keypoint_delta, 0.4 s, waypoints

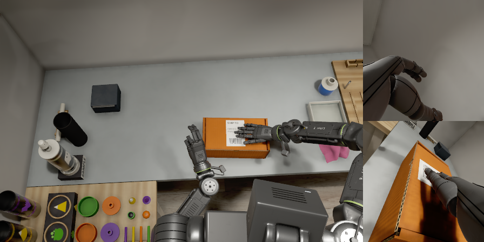R 247 1257 477, -14 99 2, -94 -14 31, 26, tips 47 87 63, 22 120 81, 7 131 83, -15 123 81, -34 103 71. L -12 1122 460, -38 37 85, 1 92 -39, 62, tips 13 -2 105, 20 -77 106, 5 -76 106, -8 -34 55, -18 -33 50. Base. Camera 2113, -4 91 42, 100 5 0

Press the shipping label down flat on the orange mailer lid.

R496504500493498501521504491t500500500i501498502m502490510r500501496l500500500 L498500501500497501500505498t500500500i500500500m500500500r500500500l501500499 B500500500
